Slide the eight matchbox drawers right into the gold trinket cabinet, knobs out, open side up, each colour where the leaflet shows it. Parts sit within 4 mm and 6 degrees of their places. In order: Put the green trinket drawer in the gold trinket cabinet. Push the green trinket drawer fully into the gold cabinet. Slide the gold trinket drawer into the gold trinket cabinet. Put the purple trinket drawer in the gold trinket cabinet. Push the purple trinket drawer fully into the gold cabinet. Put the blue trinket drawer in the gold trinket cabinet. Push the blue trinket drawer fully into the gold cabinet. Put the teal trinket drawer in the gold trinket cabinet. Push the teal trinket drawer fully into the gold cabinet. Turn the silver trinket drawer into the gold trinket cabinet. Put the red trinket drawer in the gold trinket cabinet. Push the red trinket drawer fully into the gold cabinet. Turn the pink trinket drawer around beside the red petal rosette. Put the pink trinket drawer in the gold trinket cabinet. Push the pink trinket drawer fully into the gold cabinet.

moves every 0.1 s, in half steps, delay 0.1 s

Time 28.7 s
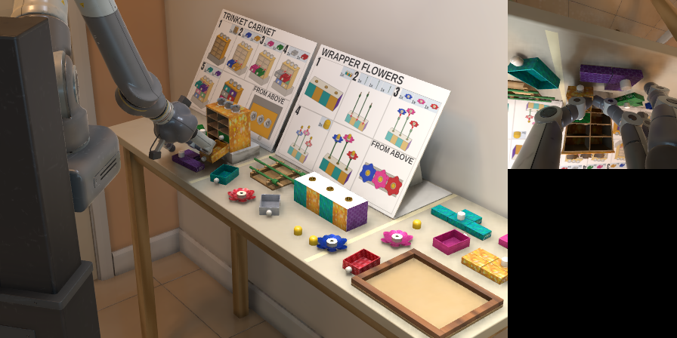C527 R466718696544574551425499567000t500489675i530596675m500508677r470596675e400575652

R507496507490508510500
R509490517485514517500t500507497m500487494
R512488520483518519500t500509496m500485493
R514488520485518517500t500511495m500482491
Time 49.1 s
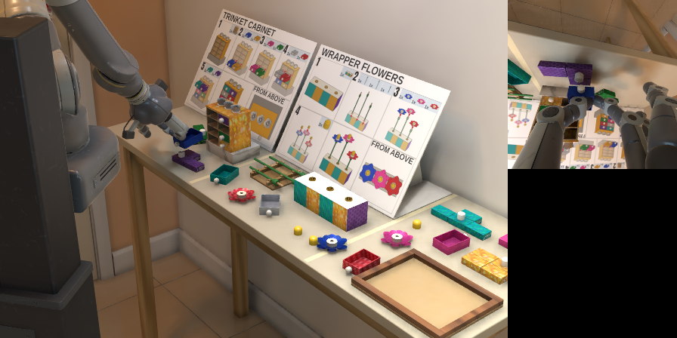C527 R452713703542576550425498566000t500491675i530595676m500509678r470595676e379576648

R521512504507500493500t500514493m500477488r500499500
Rt500511495i500499500m500481491
R502500500m500482492
Rt500508497m500486494
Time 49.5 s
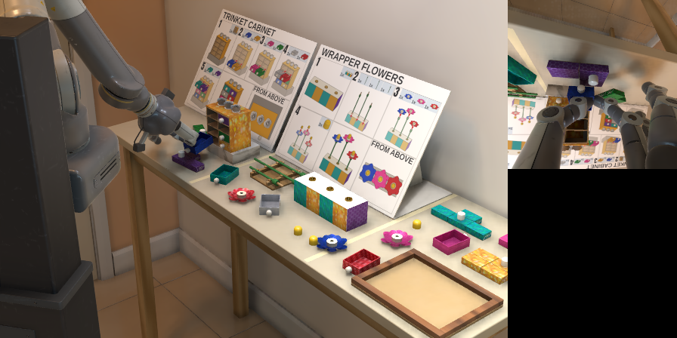C527 R456715704545572553425498566000t500491675i530593676m500509678r470593676e378580650

Ri500501500
hold
R502502500r500501500
R506508501
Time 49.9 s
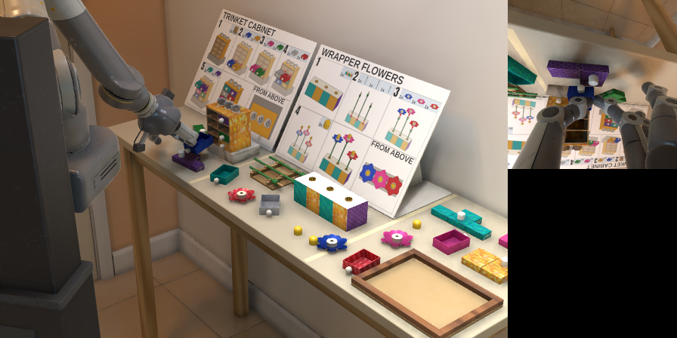C527 R456715704545572553425499566000t500490676i530594676m500509678r470594676e377580650

R509512503
R509508505
R507502505
R505500505
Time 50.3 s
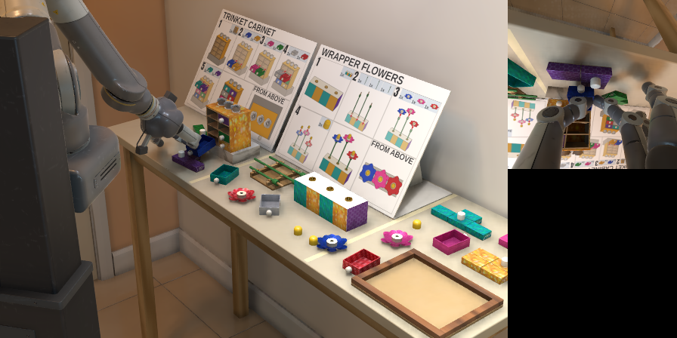C527 R457717705545572553425499566000t500490676i530594676m500509678r470595676e379582652

R507502505
R507502505
R506502501498500500500
R506502499
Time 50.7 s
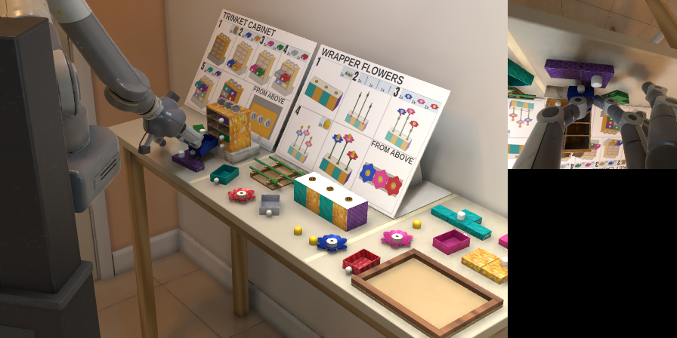C527 R459717705545572552425499566000t500490676i530594676m500509678r470595676e380582652

R507500503495502505500
R506494511486510515500
R509488519483516519500t500510495m500483492
R512486520483518519500t500512494m500480490
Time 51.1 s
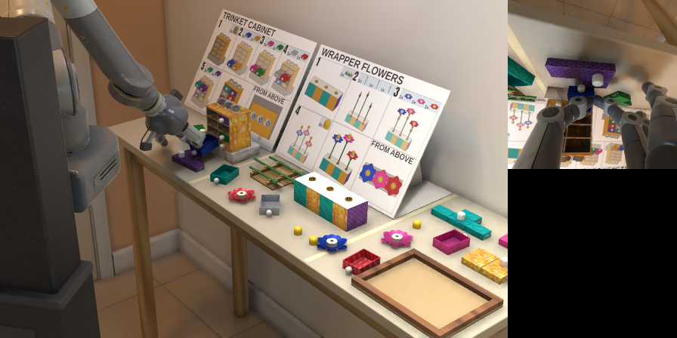C527 R460716707542580544429499571000t500490676i530594676m500509678r470595676e388576651

R511490518486516515500t500514494m500477489
R511494514t500515493m500475487
R507498507t500511495i500499500m500481491r500499501
R505498503500500502500t500508497m500486494
